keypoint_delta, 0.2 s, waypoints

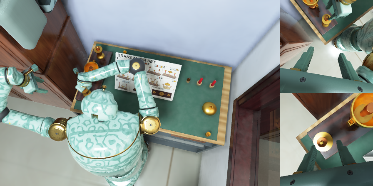R -380 1247 513, -28 94 20, 59 0 80, 47. L -535 1034 425, 28 95 15, 45 1 -89, 58. Base. Camera 1444, -2 94 35, 100 2 0

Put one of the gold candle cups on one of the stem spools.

R544475502503501494497501498 L501500500499500500499500500 B500500500
